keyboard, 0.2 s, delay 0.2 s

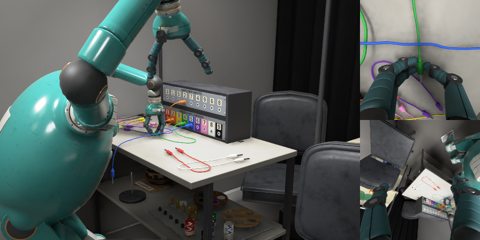R -3 98 959, 16 94 31, -96 7 27, 126, tips 0 -75 146, 12 74 147, -12 74 147. L -122 473 1743, -2 100 4, -85 1 -53, 11, tips 0 15 146, 12 -13 146, -12 -13 147. Base. Camera 490, 0 23 97, 100 0 0

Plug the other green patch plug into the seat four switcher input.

L> x11 thumb 0 -21 -11 index 0 13 -7 middle 0 16 -8
